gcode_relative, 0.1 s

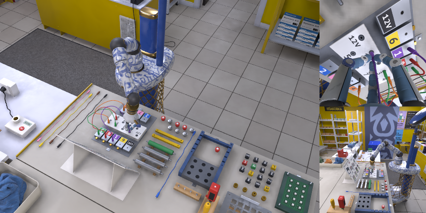R 521 265 910, 7 -10 -99, 53 -84 12, 8, tips 0 -12 147, 10 6 147, -11 6 147. Base. Camera 1516 964 2382, -62 -31 -72, -49 87 4

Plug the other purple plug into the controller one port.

G91 G1 X0.0 Y-0.5 Z-0.1 A0.2 B0.2 C0.0 S8.0
